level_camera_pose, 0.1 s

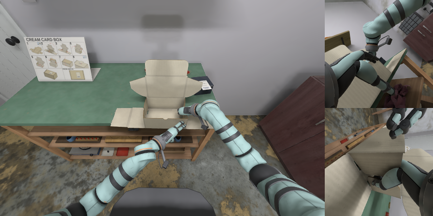R 117 539 423, 8 82 57, -99 -1 15, 0, tips 12 30 104, 18 40 104, 4 41 104. L 78 522 284, 48 74 47, -53 67 -52, 81, tips 13 11 103, 18 -89 104, 3 -92 105. Base. Head 1 44. Camera 1391, 0 76 65, 100 0 0
R529635356508582557401499515000t500500500i500500500m500500500 L519631321548574547447567448081t500500500i500500500m500500500 B500500500 E500500

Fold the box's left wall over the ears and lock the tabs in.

R529636356508581558401499515000t502515495i499495498m500490494 L514629315541582540442557442080t500499500i501500500m500502500
